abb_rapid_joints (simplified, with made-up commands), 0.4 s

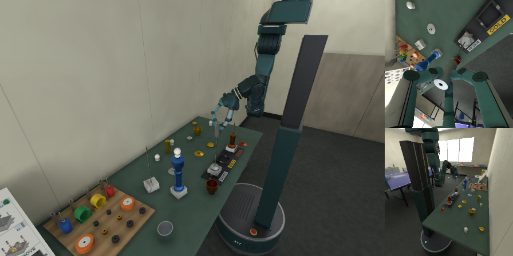R joints -93 6 137 -53 -104 -118, 175 354 297, 17 40 -90, -97 -8 -22, 21, tips 0 -23 152, 9 5 147, -19 11 152. Torso joints 804. Base. Camera -99 1095 697, 44 -76 -47, -86 -50 1
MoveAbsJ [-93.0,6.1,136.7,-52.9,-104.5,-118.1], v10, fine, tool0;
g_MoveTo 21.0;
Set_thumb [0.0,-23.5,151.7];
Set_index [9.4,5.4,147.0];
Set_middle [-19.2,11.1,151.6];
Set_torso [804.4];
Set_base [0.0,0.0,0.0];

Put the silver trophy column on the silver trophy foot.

MoveAbsJ [-92.6,5.0,135.5,-52.1,-103.3,-116.5], v30, fine, tool0;
g_MoveTo 6.2;
Set_thumb [-1.0,-5.9,143.8];
Set_index [6.3,-0.6,144.0];
Set_middle [-4.2,-7.9,140.6];
